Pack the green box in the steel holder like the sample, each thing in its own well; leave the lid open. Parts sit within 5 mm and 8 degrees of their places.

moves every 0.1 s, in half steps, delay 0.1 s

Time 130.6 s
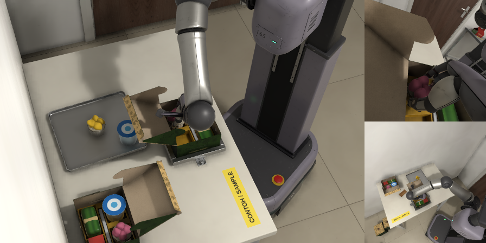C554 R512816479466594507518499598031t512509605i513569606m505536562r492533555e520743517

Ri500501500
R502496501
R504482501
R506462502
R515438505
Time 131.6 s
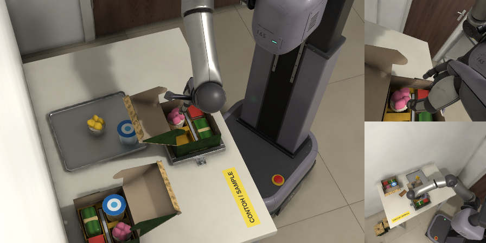C554 R517799481466594507518499598033t512508605i513571606m505536562r492533555e523734522

hold
hold
hold
R497488503499492496500t500492500i500508500
R492476506498484493500t500491500i500509500
R483462511498474489500
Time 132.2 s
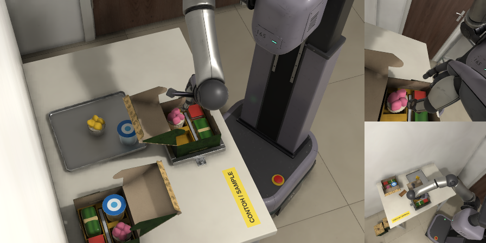C554 R518798481467594507518499598035t512506605i513573606m505536562r492533555e523733522

R475456517496468488500
R468454519492462487500
R466456520492458487500
R466458520491456489500e487460561
R464462519491454490500e494460561
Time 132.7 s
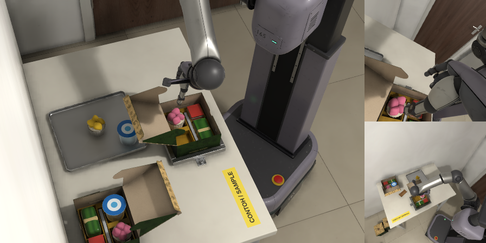C554 R512789484476597495491503600046t513499605i513580606m505536562r492533555e518726534

R464464519489454494500
R464468519490454499500
R464470519491454501500
R464470517492454504500
R465472516492454506500
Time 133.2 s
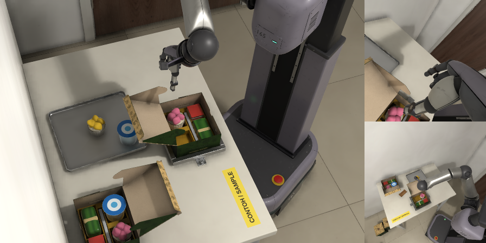C554 R504782487483597482461510592046t513499605i513580606m505536562r492533555e516721545

R465474516493454508500
R465476516495454509500
R463478515496454511500e474506559
R462480512498456512500e472510558
R462482512499456515500
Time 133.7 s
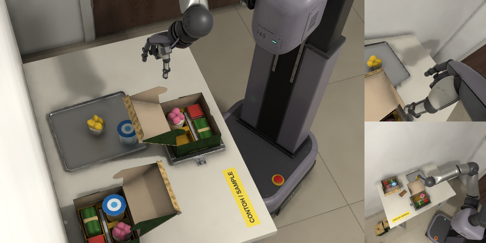C554 R497777490486595472432511572046t513499605i513580606m505536562r492533555e511720558

R461484510499456515500
R461486510499456515500
R459492507502454513500
R458496505502454513500
R458502500504454512500
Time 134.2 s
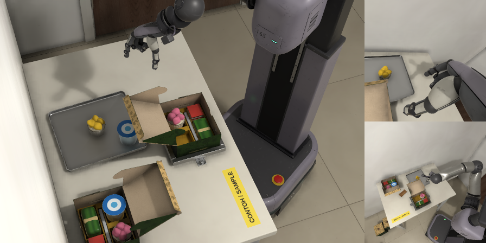C554 R487774493487593467410503543046t512499605i513580606m505536562r492533555e505724572

R459508496504454512500
R463516491503454510500
R466522488502454507500
R472528484502454505500
R477532481501454503500
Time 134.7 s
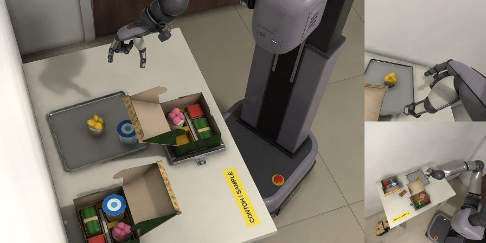C554 R479776492491593466401496513046t512499605i513580606m505536562r492533555e501729579

R481536481500454500500
R486538480499454497500
R488538479495454496500
R490538480494454494500
R493540478492454491500
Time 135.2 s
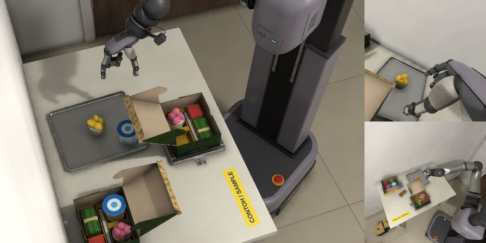C554 R475785487505593464403496476046t512499605i513580606m505536562r492533555e495739585

R494540479491456490500
R497540478487456487500
R499540478486458487500
R500542477482458483500
R501542477481460483500
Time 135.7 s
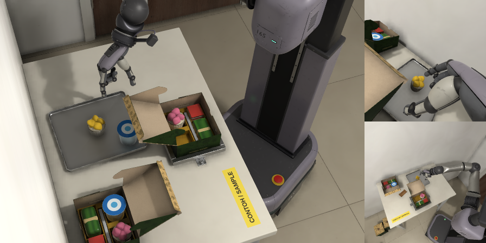C554 R474794483526589462416501446046t512499605i513580606m505536562r492533555e491748587

R501542477478462484500
R501544477478464484500
R502546475475466485500
R502546475475468487500
R503540478478474490500
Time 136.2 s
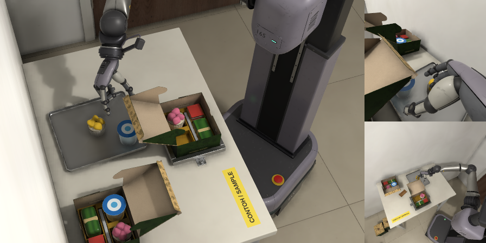C554 R475802478545579460433501426046t512499605i513580606m505536562r492533555e487757585

R504530482481482494500
R504518489489490496500
hold
hold
hold
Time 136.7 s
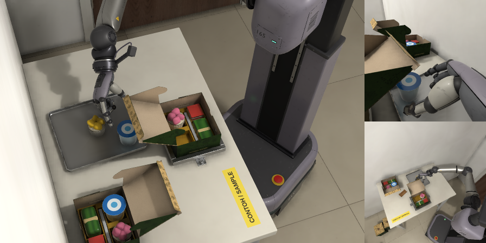C554 R475808474555572457442495418046t512499605i513580606m505536562r492533555e485766583

hold
hold
hold
R504498501
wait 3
R505506485500496500500t500498500i500502500
R508514471499494502500e493518470
R513520462501492503500t500499500e492524461
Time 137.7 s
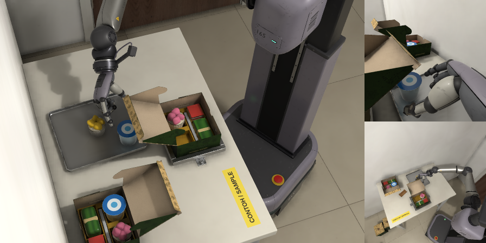C554 R476809474555572458443495418048t512498605i513581606m505536562r492533555e485767581

R517520463501492503500e493526464
R521516469501492503500e495522466
R522514474501492503500e498516476
R517508482
hold
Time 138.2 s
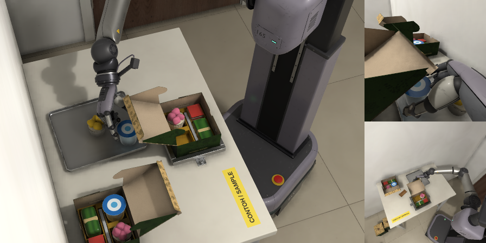C554 R479813467557573462449495414049t512497605i513582606m505536562r492533555e484771575

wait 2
Rt500504500i500497500
Rt500505500i500496500
Ri500496500
Rt500504500i500497500
Rt500504500i500497500
Rt500504500i500497500
Rt500504500i500497500
Rt500503500i500497500
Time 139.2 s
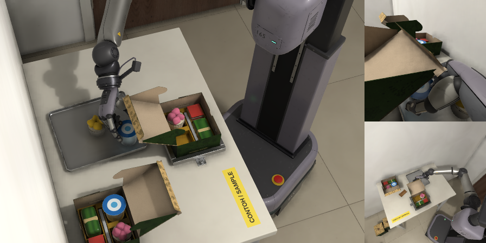C554 R480813466557573462449495414036t513506605i513574606m505536562r492533555e484771574

Rt500503500i500497500
Rt500503500i500496500
Rt500503500
Rt500504500i500496500
Rt500501500i500499500
Rt500505500i500495500m500501499r500501498
Rm500500497r500500497
Rt500506500i500494500
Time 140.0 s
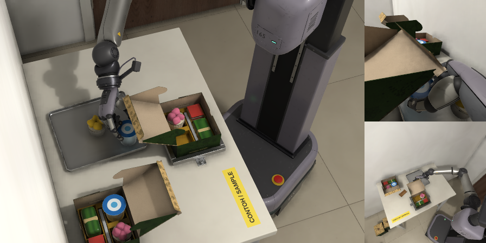C554 R480813466557573462449495414030t512510605i513570606m505537561r492534554e484771574

Rm500500497r500500498
Rm500500497r500500498
hold
hold
R495492513m500501499r500501499
R489484526
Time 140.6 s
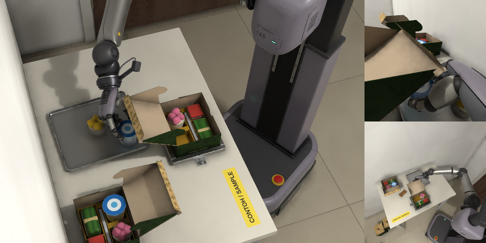C554 R480813466557573462449495414029t512511605i512569606m505536557r492534551e484771575

R481478544500502500500
R476472557500508500500
R466462579500518500500
R463448595500530500500
R469432602500540500500
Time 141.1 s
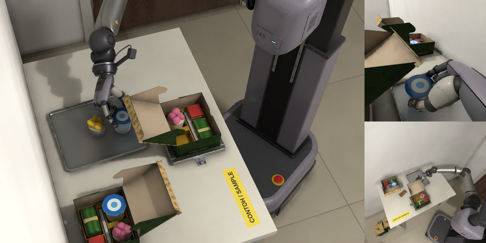C554 R474808478554573458444495418030t512511605i512569606m505537556r492535550e486770589

R481420597500544500500
R503408577500546500500
R522402554500548500500
R542402527500548500500
R556408504500550500500
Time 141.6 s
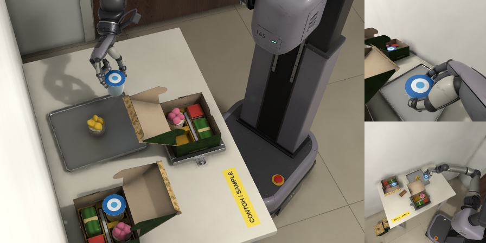C554 R472790495538573443420495440030t512511605i512568606m505537556r492535550e494770606

R567418485500550500500
R574428470500550500500
R578440459498548499500
R582452452498548499500
R586464445498548499500e480418385
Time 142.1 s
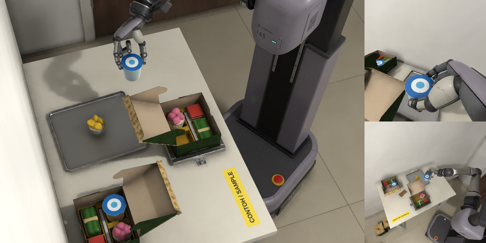C554 R486775490515574434404495472030t512511605i512568606m505537556r492535550e490760596

R588476441498550499500
R591492438498550499500
R589508438500550500500
R589526438499548502500
R586546441499548502500e556444331
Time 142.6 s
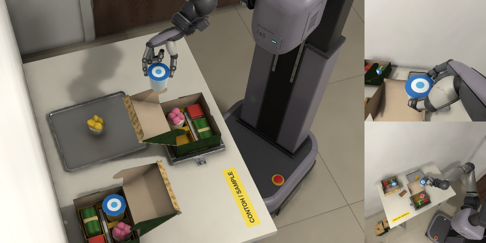C554 R503772477491573433400495508030t512511605i512568606m505537556r492535550e492742565

R580570445500548500500e577450338
R574588451500548500500e594454350
R559604463500546500500e603464366
R547610474499542502500e595488383
R530598485499532502500e577502410
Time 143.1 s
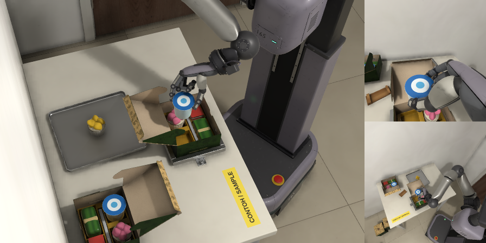C554 R518789467468573440409495541030t512511605i512568606m505537556r492535550e510733533

R520576492500522500500e557508437
R510544497500512500500e534504467
Re515500486
hold
hold
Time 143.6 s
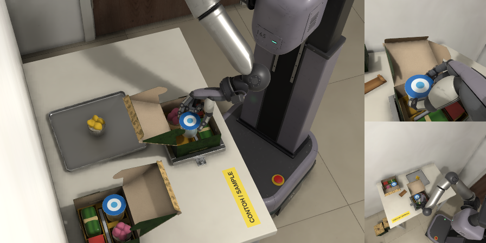C554 R521802465460573444415494553030t512511605i512568606m505537556r492535550e518734525

hold
R494512498497500501500
R489526496495500502500
R486536493
R487538494497500503500
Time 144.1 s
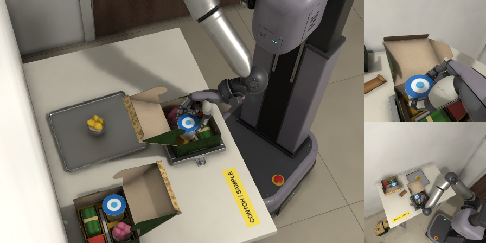C554 R519806465460572443415495553030t512511605i512568606m505537556r492535550e518736524

R492534497
R496530499
R500526500
R500520500
R502514501
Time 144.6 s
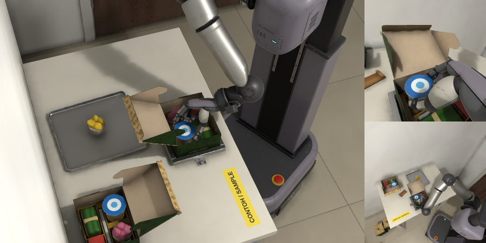C554 R518812464459571443416494553030t512511605i512568606m505537556r492535550e518740521

hold
hold
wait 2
Rt501504500i500497500r500500499
Rt500501500i500499500r500500499
Rt500499500i500501500r500500501
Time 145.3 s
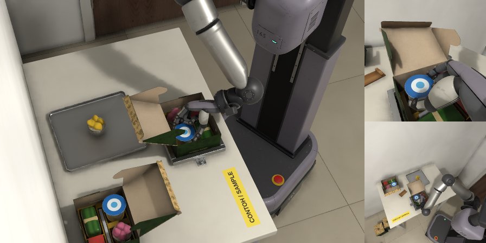C554 R518813464459571443416494553030t512511605i512569606m505537556r492535550e518740521

Rt500497500i500502500r500500501
Rt500496500i500504500
Rt500496500i500504500
Rt500497500
Rt500498500m500500503r500499502
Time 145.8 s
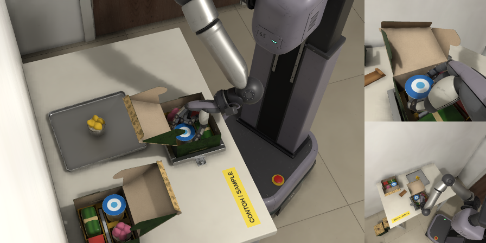C554 R518813464459571443416494553037t512506605i512574606m505537556r492535551e518740521

R502494501t501498500m500499504r500499503
R503480503m500500504r500499504
R508464507m500500503r500500503
R518446510m500500503
R528432516
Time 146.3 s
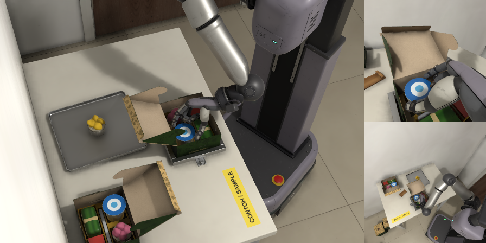C554 R518809465459571443416494553039t513504605i512574606m505537561r492534555e518739522

R538420519501500496500
R543412521503500492500e520442541
R548406521505498487500e524438548
R549402519506496483500
R549404517506494481500
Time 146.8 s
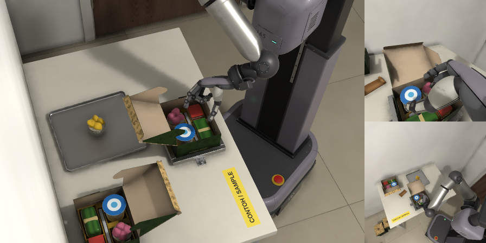C554 R528790469464575444415499552039t513504605i512574606m505537562r492534555e521726531

R544412515508496482500e514458545
R536428512507496486500e521460539
R526448509506498489500e519470530
R518470504502498494500e509484516
hold
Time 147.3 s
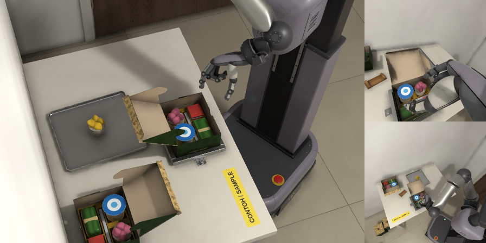C554 R535776472474580446414505550039t513504605i512574606m505537562r492534555e524719539

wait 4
R500500500
R498500499
hold
hold
hold
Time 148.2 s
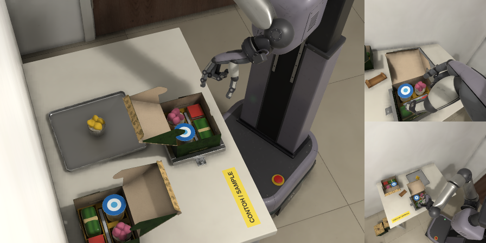C554 R535776472474580446414506550039t513504605i512574606m505537562r492534555e524719539

hold
hold
hold
hold
hold
